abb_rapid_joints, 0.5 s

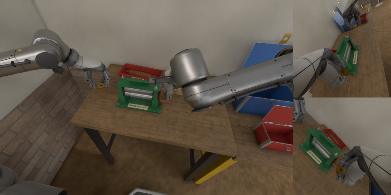R joints 90 46 -86 139 51 -86 107, 511 -9 183, 0 -1 -100, 99 17 0, 24, tips 15 30 134, 26 70 136, 7 70 135, -11 46 60. L joints 40 86 -36 131 90 -55 2, 529 292 175, 0 0 -100, -59 80 0, 23, tips 15 -31 134, 25 -71 136, 6 -70 136, -11 -64 132. Torso joints 673. Base. Head 9 47. Camera 132 14 570, 67 11 -74, 16 -99 0
T_ROB_R: MoveAbsJ [90.4,45.9,-86.5,138.8,50.8,-85.5,106.9], vmax, fine, tool0;
T_ROB_R: g_MoveTo 23.9;
T_ROB_R: Set_thumb [15.2,29.8,134.0];
T_ROB_R: Set_index [26.3,70.0,135.6];
T_ROB_R: Set_middle [6.6,69.9,135.1];
T_ROB_R: Set_ring [-11.4,46.1,60.3];
T_ROB_L: MoveAbsJ [40.3,85.5,-35.8,131.3,90.4,-54.7,2.0], vmax, fine, tool0;
T_ROB_L: g_MoveTo 23.5;
T_ROB_L: Set_thumb [15.3,-30.7,133.9];
T_ROB_L: Set_index [25.3,-70.7,135.6];
T_ROB_L: Set_middle [6.3,-69.9,135.5];
T_ROB_L: Set_ring [-10.9,-64.5,131.5];
Set_torso [672.8];
Set_base [0.0,0.0,0.0];
Set_head [9.4,47.5];

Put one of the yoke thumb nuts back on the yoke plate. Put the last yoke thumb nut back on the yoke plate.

T_ROB_R: MoveAbsJ [91.8,39.0,-85.4,124.0,53.0,-81.4,100.3], vmax, fine, tool0;
T_ROB_R: g_MoveTo 8.8;
T_ROB_R: Set_thumb [16.8,43.8,130.5];
T_ROB_R: Set_index [25.0,62.2,133.5];
T_ROB_R: Set_middle [6.0,64.1,132.8];
T_ROB_R: Set_ring [-11.6,46.3,60.2];
T_ROB_L: MoveAbsJ [54.9,68.4,-41.4,117.7,85.8,-65.3,4.7], vmax, fine, tool0;
T_ROB_L: g_MoveTo 8.8;
T_ROB_L: Set_thumb [15.2,-44.3,130.1];
T_ROB_L: Set_index [23.8,-61.5,133.5];
T_ROB_L: Set_middle [6.3,-66.0,134.3];
T_ROB_L: Set_ring [-10.9,-65.3,131.6];
Set_base [0.1,0.0,0.0];
